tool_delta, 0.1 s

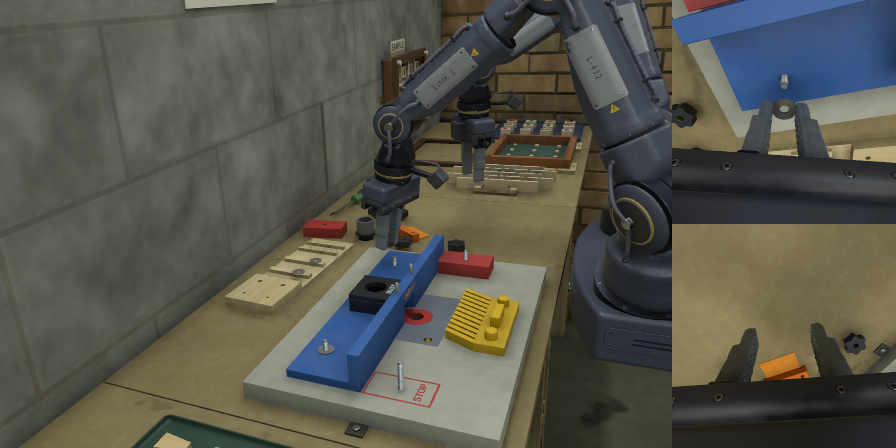R 272 370 1255, 0 100 0, 20 0 -98, 50. L 67 418 1017, -11 99 10, -66 0 -75, 21. Base. Camera 503, -2 35 94, 100 6 0

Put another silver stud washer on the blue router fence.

R500500500 L513497510500501500479 B500500500
